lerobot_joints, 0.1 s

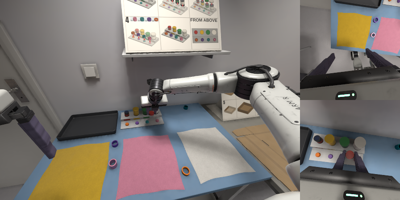R joints 102 42 -112 92 -110 65 73, 625 -266 76, 48 -13 -87, -27 -96 0, 34. L joints 123 45 -98 107 -63 98 -117, 398 189 240, 0 0 -100, 0 -100 0, 128. Torso joints 299. Base. Head -25 32. Camera 151 -38 490, 77 -36 -53, -42 -91 0
{"right_j1.pos": 102.2, "right_j2.pos": 41.8, "right_j3.pos": -111.6, "right_j4.pos": 92.0, "right_j5.pos": -110.3, "right_j6.pos": 65.0, "right_j7.pos": 72.7, "right_grip.pos": 27, "left_j1.pos": 123.2, "left_j2.pos": 44.6, "left_j3.pos": -98.1, "left_j4.pos": 107.5, "left_j5.pos": -63.0, "left_j6.pos": 97.7, "left_j7.pos": -116.8, "left_grip.pos": 100, "t1.pos": 299.3, "forward.pos": 0.0, "left.pos": 0.0, "turn_left.pos": 0.0, "pan.pos": -24.9, "tilt.pos": 32.0}

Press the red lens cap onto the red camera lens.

{"right_j1.pos": 100.5, "right_j2.pos": 34.3, "right_j3.pos": -110.0, "right_j4.pos": 86.8, "right_j5.pos": -109.9, "right_j6.pos": 66.2, "right_j7.pos": 74.7, "right_grip.pos": 0, "left_j1.pos": 123.1, "left_j2.pos": 44.7, "left_j3.pos": -98.0, "left_j4.pos": 107.5, "left_j5.pos": -63.0, "left_j6.pos": 97.7, "left_j7.pos": -116.9, "left_grip.pos": 100, "t1.pos": 299.3, "forward.pos": -0.1, "left.pos": 0.0, "turn_left.pos": 0.0, "pan.pos": -24.7, "tilt.pos": 32.1}
